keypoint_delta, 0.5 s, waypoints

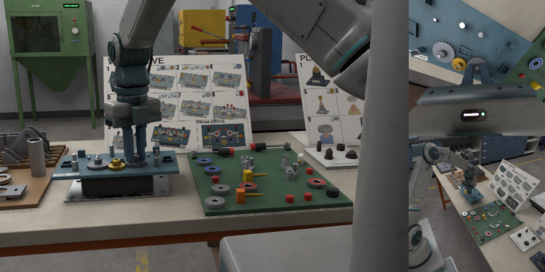R -150 275 839, 0 100 -1, 79 0 61, 15. Base. Camera 358, 0 27 96, 100 1 0

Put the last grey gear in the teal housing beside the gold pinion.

R500500499488501493512501511 B500500500
